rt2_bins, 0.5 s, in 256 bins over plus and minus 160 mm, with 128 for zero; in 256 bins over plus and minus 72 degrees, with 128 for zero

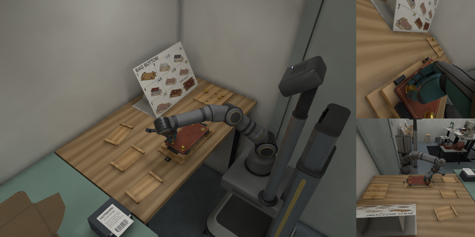R 426 273 55, 0 -1 -100, 24 -97 0, 9, tips 10 29 104, 20 49 105, 5 52 105. Base. Camera -179 1008 1006, 46 -60 -65, -79 -62 1

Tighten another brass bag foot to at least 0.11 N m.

0 128 128 129 128 127 179 198 127 119 129 128 135 128 128 135 129 128 128 128
